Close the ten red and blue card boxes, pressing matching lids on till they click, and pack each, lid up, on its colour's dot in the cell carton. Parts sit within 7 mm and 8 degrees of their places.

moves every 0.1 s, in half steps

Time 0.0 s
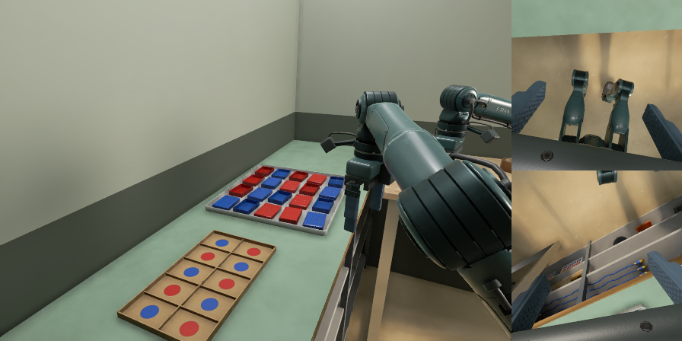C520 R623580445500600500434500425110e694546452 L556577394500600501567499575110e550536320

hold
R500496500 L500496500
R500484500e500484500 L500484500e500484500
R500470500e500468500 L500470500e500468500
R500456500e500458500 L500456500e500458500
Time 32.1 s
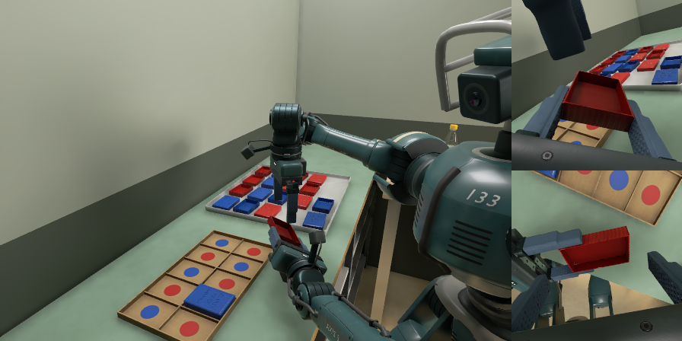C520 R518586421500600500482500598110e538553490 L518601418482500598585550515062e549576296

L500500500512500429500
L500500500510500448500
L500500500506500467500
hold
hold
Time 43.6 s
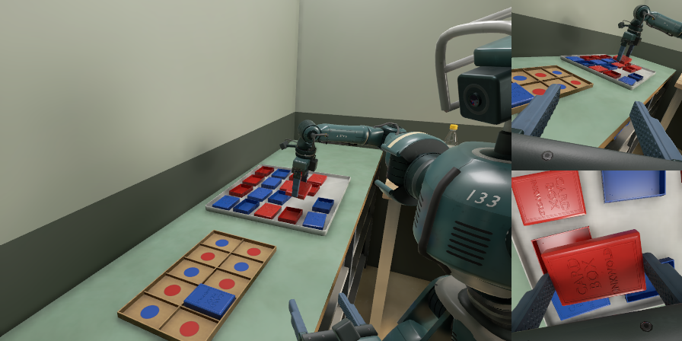C520 R539612510491599515541490591098e617568518 L528601364482500598598500518079e582564262

R482506432507500505500
R488506451504500502500
R494504469501500502500
R497502486501498502500
R498502497
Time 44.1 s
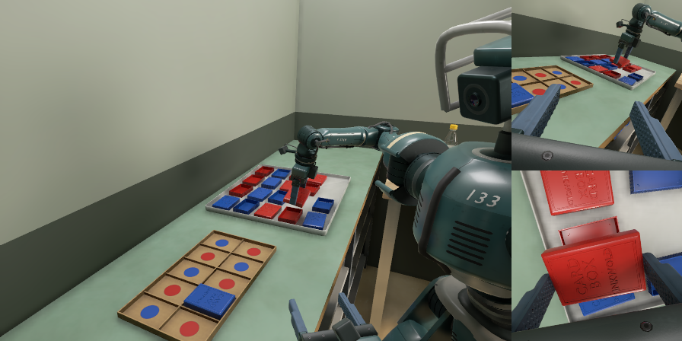C520 R537613501489598518541488590098e612567520 L528601364482500598598500518079e582564262

hold
R500500500
R498504501
R487530505
R475558509
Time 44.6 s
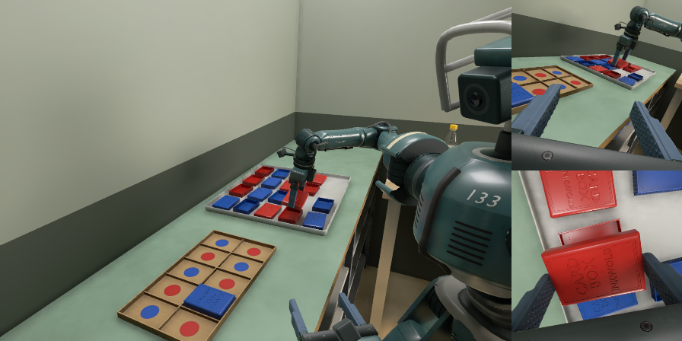C520 R535618501489598518541488591098e611566520 L528601364482500598598500518079e582564262

R481564506
R495552503
R500536500e496504500
R500522500
R498510504
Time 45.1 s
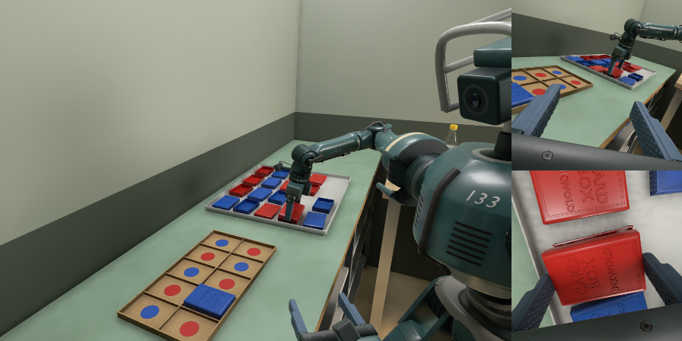C520 R533628502489598518541488591098e608566520 L528601364482500598598500518079e582564262

R497504511
R496500514
R494500515496502498500
R494504510489502493500
R498510504482500489500
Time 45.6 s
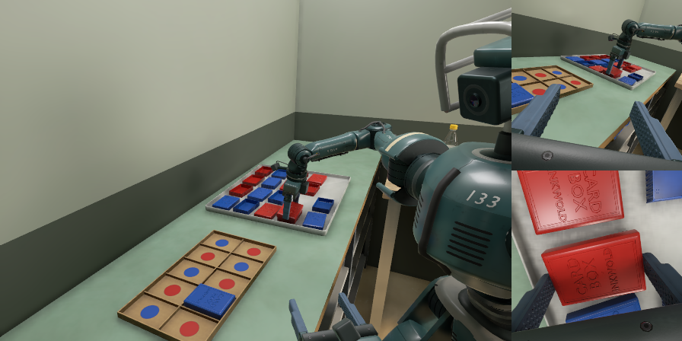C520 R532630505493599512541492591098e607566520 L528601364482500598598500518079e582564262

R498512501479500487500
R500512500479500487500
R500510500486500492500
R500508500
R500504500
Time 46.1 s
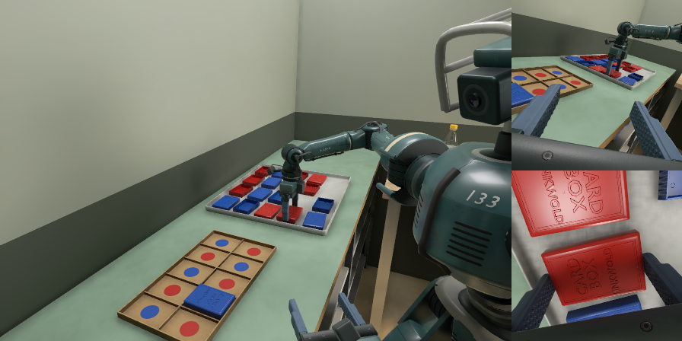C520 R532632505500600500541500591098e604566521 L528601364482500598598500518079e582564262

hold
hold
R500508500
R500514500
R503522501
R503528501
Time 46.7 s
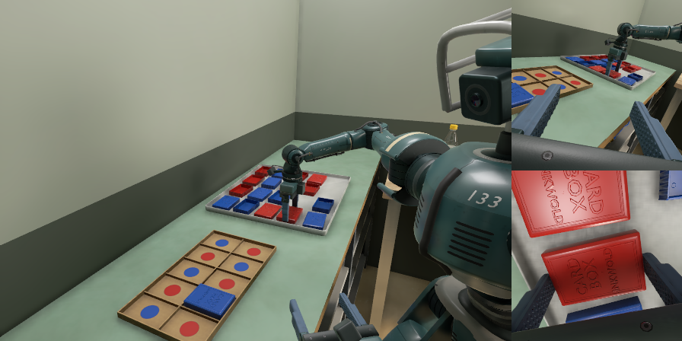C520 R532633505499600500541500591098e604566521 L528601364482500598598500518079e582564262

R503528501
hold
hold
R500494500
R499462498499498498500e505506502
R491434484500488500500e494508501
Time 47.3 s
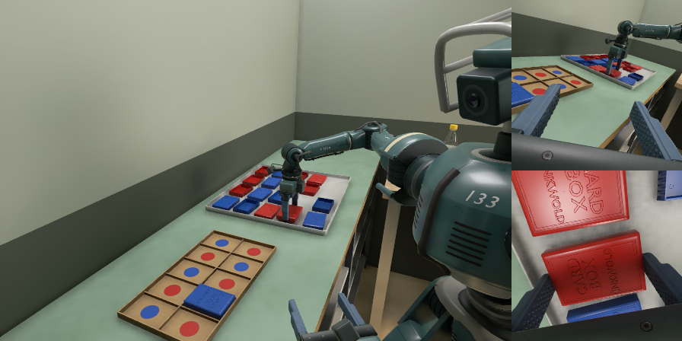C520 R532630505500600500540500592098e604567521 L527601364482500598598500518079e582564262

R484426463500478500500
R465440435499470498500
R451456410499464498500
R444470398500460500500
R444478394500460500500
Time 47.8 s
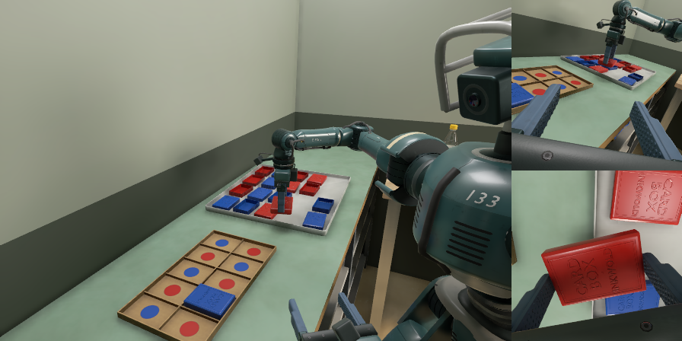C520 R522615486500600500512500599098e588567520 L528601364482500598598500518079e582564262

R442486390500460500500
R441492391500462500500
R441496391498462501500e391494454
R443498392498460501500e398492445
R442500390498460501500e400492437
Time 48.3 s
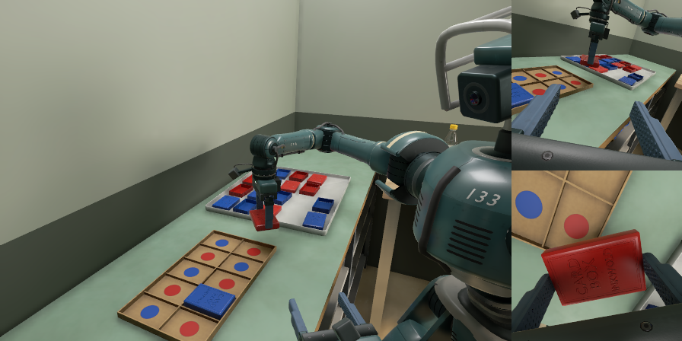C520 R508613460501600500478500598098e558565510 L528601364482500598598500518079e582564262

R442504393500462500500
R442504393501462502500
R443506392499460503500
R442506390498460501500
R443508395500462500500
